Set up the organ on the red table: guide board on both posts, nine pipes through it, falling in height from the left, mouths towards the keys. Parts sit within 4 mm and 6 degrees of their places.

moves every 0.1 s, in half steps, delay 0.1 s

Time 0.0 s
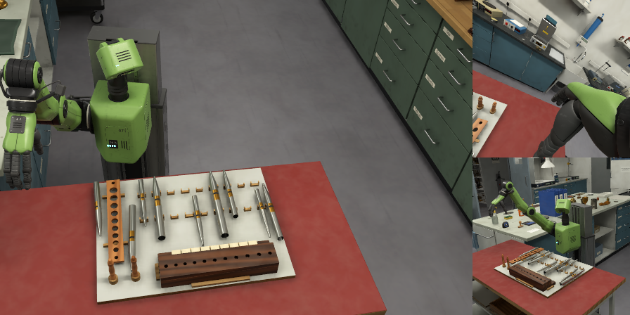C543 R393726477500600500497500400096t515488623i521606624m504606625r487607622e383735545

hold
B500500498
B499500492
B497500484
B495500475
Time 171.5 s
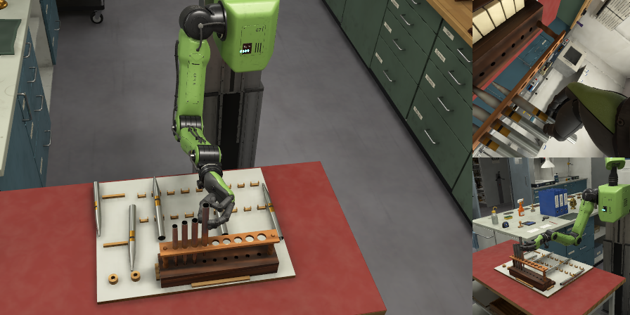C543 R498758467457501410590502457012t515532624i523559625m506559625r491536563e479782586

R500522502500500500500
R500518500
R500514500
R500514500
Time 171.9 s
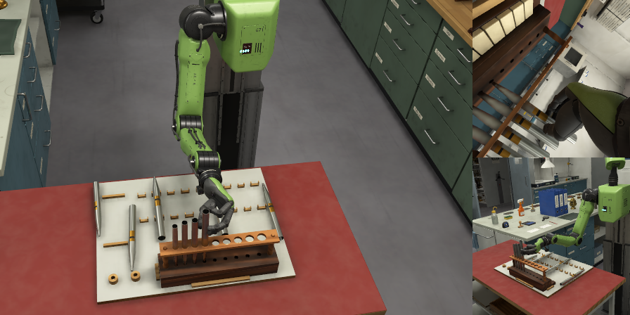C543 R498764467457501410590502457012t515532624i523559625m506559625r491536563e479783587

R500514500500500500500
R502516500
R502512501
R500506502
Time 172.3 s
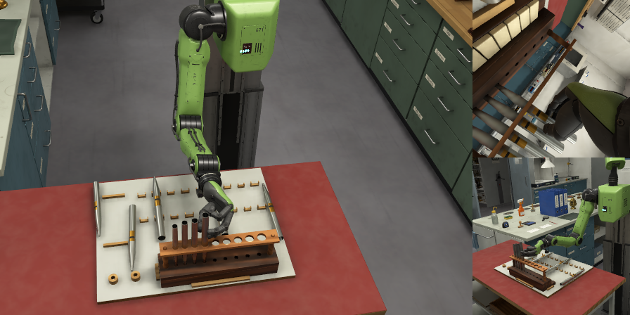C543 R498768467457501410590502457012t515532624i523559625m506559625r491536563e479783588

R500504500
R500504500
hold
hold
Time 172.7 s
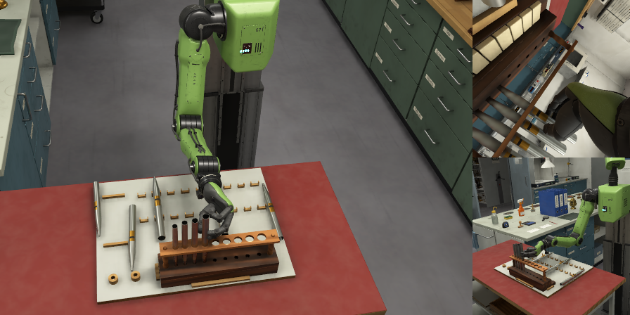C543 R498768467457500410590502457012t515532624i523559625m506559625r491536563e479783589

hold
hold
hold
hold
hold
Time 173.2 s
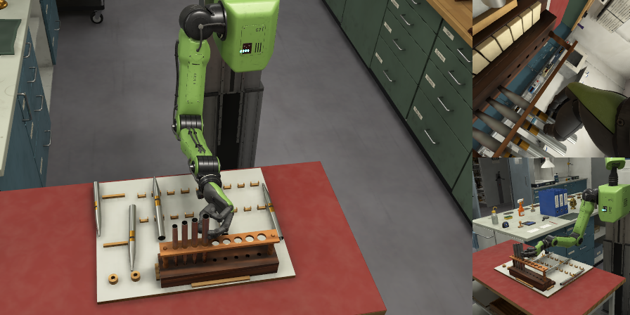C543 R498768467457500410590502457012t515532624i523559625m506559625r491536563e479783589

Rt503522492i498489496m500490495r500498502
Rt501509497i499496498m500496498r500499501
Rt500499500i500501500m500501500r500501499
Rt500498500i500502500m500502500
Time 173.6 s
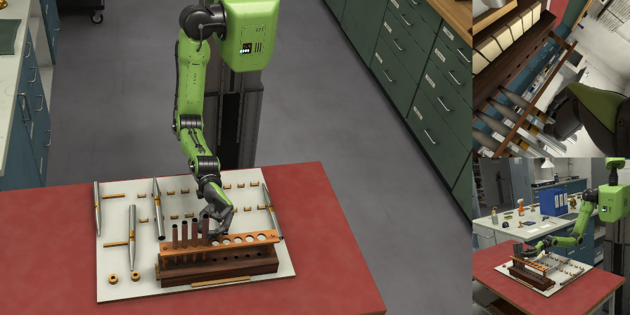C543 R498768467457500410590502457012t515532624i523559625m506559625r491535564e479783589

Rt500497500i500503500m500503500r500501499
hold
hold
Ri500502500m500502500r500500501
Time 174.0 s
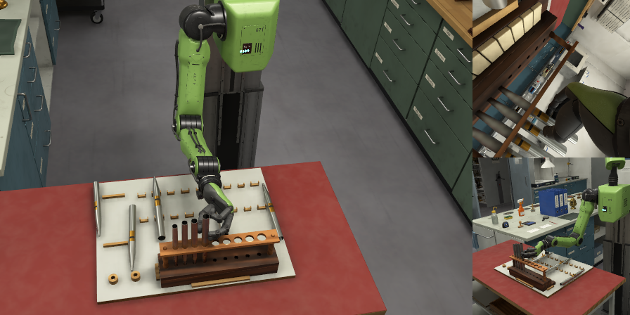C543 R498769467457501410590502457019t514528624i523563625m506562625r491536563e479783589

R502496501t500501500r500502502
R503494503500500500500i501501500r500503502
R506492507r500503502
R508488515
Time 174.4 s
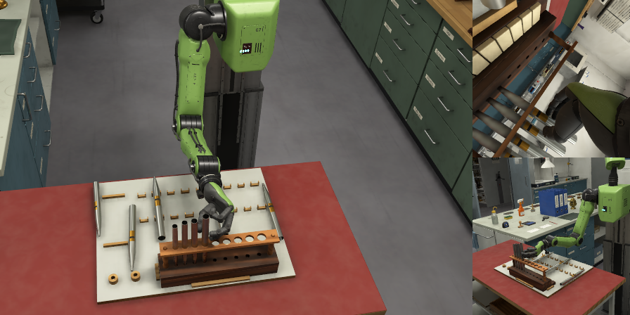C543 R499768467457501409591502458020t514529624i523564625m506564625r491538565e479783589

R510486522500498500500
R515484533
R520482544500498500500r500501500
R505494544506498492500
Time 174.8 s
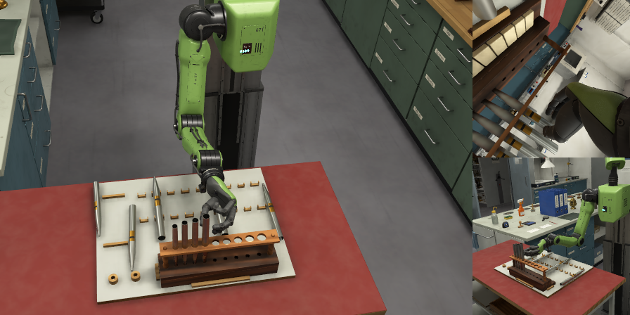C543 R501766472459501409591502459020t515529624i524564625m506564625r491539566e480785592

R484510535514502482500
R469524523518506475500
R460532514521508470500
R457534511521510470500
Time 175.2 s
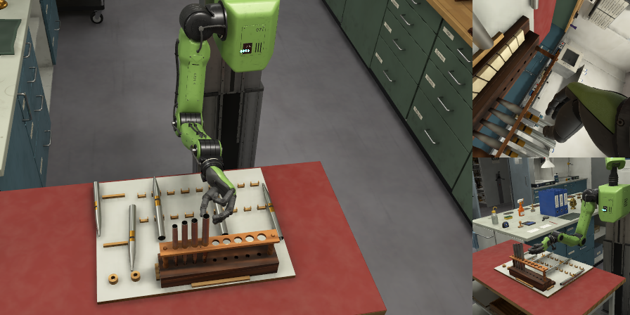C543 R499767480458513410590496458020t514529624i524564625m506564625r491540566e477786597

R457534511522512472500
R456532513522514472500
R455530511520514472500
R454530512520516472500
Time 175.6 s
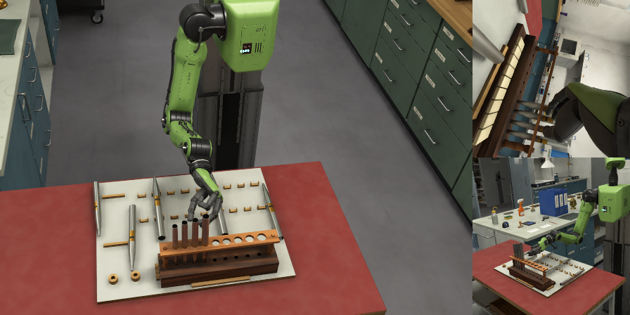C543 R490776483457536417584484449020t514529624i524564625m506564625r491540566e468785598

R454530512520518472500
R454526512518520473500
R454522512518522475500
R452520512516522475500
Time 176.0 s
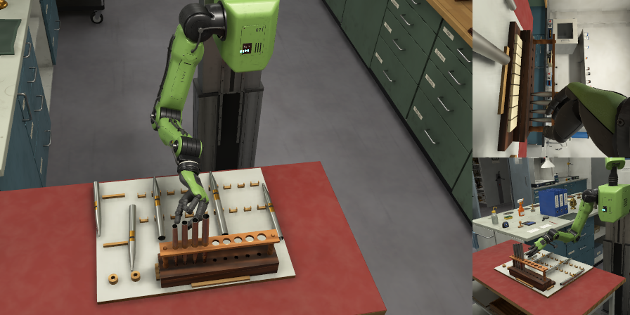C543 R480783486456556429572475436020t514529624i524564625m506564625r491540566e458783599

R454518512514524476500
R453516510514526476500
R453510510512526476500
R453508510511528477500
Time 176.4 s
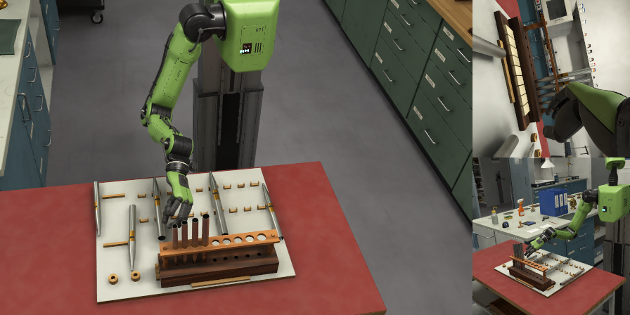C543 R472787489457569442558472423020t514529624i524564625m506564625r491540566e450780599

R453506510509528477500
R453504510509530477500
R455502510507530478500
R457500509505530480500
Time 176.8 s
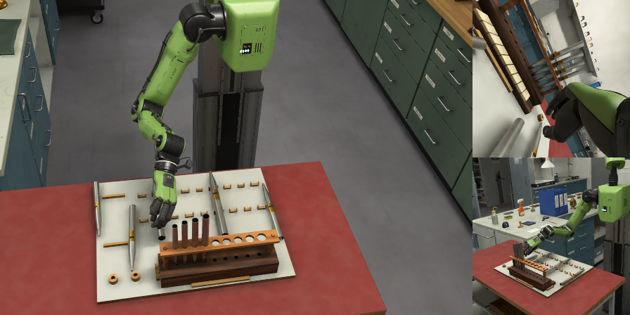C543 R461789492460582458532470410020t514529624i524564625m506564625r491540566e443777598

R457500511505532480500
R457498511503532481500
R459496510503532481500
R460498512501534481500
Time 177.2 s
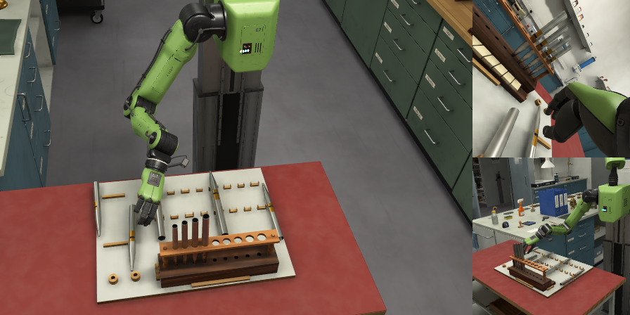C543 R453790494465588468510470405020t514529624i524564625m506564625r491540566e437773598

R462498512502534483500
R462498514502534483500
R462498514500534484500
R461500516498534486500
